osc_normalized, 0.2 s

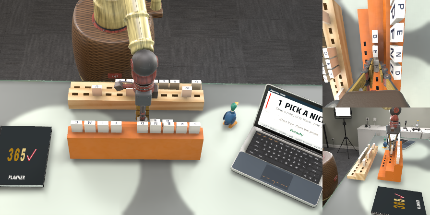R 669 91 132, 0 -1 -100, 100 -6 0, 15. Camera 1821 -1 1590, -63 9 -77, 8 100 4

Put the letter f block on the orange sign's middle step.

[0.000, 0.001, -0.059, 0.000, 0.000, 0.000, 0.88]
